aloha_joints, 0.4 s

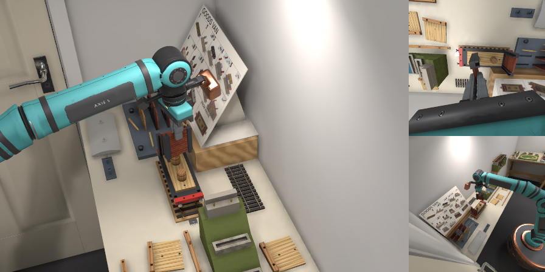R joints 4 15 69 0 96 -7, 804 -47 256, 0 1 -100, -6 100 1, 4. Base. Camera 353 -1095 1243, 34 67 -66, 87 -48 -4
[0.065, 0.267, 1.200, 0.005, 1.673, -0.129, 0.04, 0.000, 0.000, 0.000]

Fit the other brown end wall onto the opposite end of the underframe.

[0.138, 0.244, 1.363, -0.004, 1.532, 0.070, 0.00, 0.000, 0.000, 0.000]
